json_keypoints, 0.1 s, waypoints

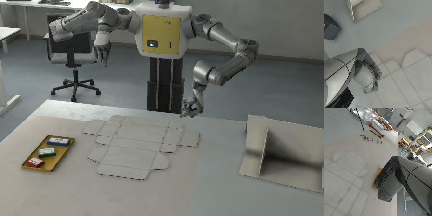R 612 -169 349, 0 0 -100, 100 0 0, 0, tips 23 48 87, 18 52 135, 6 47 80, -11 44 71. L 681 215 167, 3 -75 -66, 8 -66 75, 0, tips 22 -48 87, 19 -51 134, 6 -47 80, -11 -43 71. Base. Camera 2270 403 975, -89 -16 -44, -19 98 3
{"right": {"points": [612.8, -169.1, 468.7, 602.5, -169.2, 348.7, 622.5, -169.2, 348.7], "thumb": [22.5, 47.9, 86.7], "index": [18.5, 52.0, 134.5], "middle": [6.2, 46.6, 80.1], "ring": [-10.8, 43.6, 71.2]}, "left": {"points": [677.4, 305.2, 246.6, 682.2, 208.7, 174.8, 680.5, 221.9, 159.8], "thumb": [22.5, -47.7, 87.0], "index": [18.7, -50.7, 134.2], "middle": [6.4, -47.2, 80.4], "ring": [-10.7, -43.3, 71.4]}, "base": [0.0, 0.0, 0.000]}

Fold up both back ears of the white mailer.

{"right": {"points": [613.0, -168.7, 468.9, 602.4, -168.8, 348.9, 623.3, -168.8, 348.9], "thumb": [22.4, 47.9, 86.6], "index": [18.3, 52.8, 134.7], "middle": [6.2, 46.6, 80.0], "ring": [-10.8, 43.6, 71.1]}, "left": {"points": [687.1, 315.2, 249.0, 687.6, 225.2, 169.0, 687.3, 239.7, 155.2], "thumb": [22.9, -47.7, 87.1], "index": [18.4, -52.0, 134.9], "middle": [7.1, -46.8, 79.9], "ring": [-10.6, -43.3, 71.3]}, "base": [-0.1, -0.1, 0.000]}
